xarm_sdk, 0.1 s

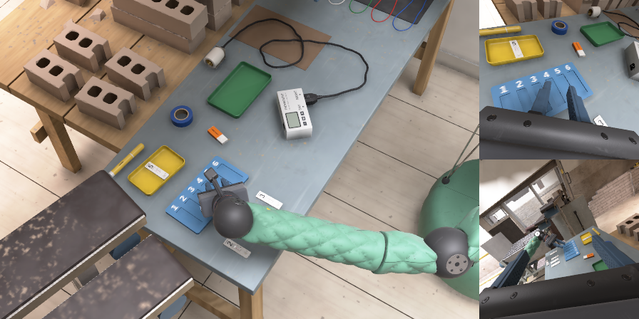R 671 -386 317, 86 51 -7, 47 -83 -30, 110. L 1012 -71 73, -5 -80 -60, -100 6 0, 29. Camera 1200 737 1424, -17 -53 -83, -94 34 -3
right.set_servo_cartesian([671.0, -386.4, 316.9, -103.1, -71.9, -46.8])
right.set_gripper_position(850)
left.set_servo_cartesian([1011.7, -71.2, 73.3, -179.6, -53.3, -94.0])
left.set_gripper_position(221)

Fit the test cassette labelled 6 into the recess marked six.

right.set_servo_cartesian([671.1, -386.8, 316.8, -103.1, -71.9, -46.8])
left.set_servo_cartesian([980.0, -33.8, 73.7, -180.2, -52.2, -103.5])
left.set_gripper_position(244)
